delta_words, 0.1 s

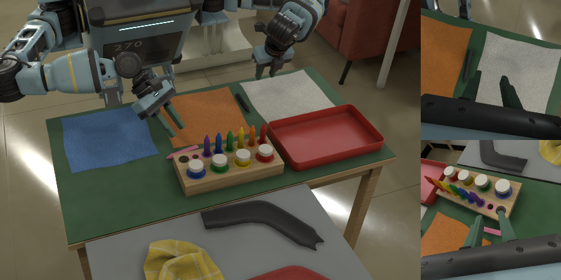R -81 850 997, 58 74 -35, -59 8 -81, 28. L 183 861 1277, -12 94 32, 94 1 35, 37. Base. Camera 1731, 1 67 75, 100 -1 0

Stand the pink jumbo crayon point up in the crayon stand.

R left 2 down 3 away 1 tipaway 4 cw 7 tipleft 3 L right 0 B500500500
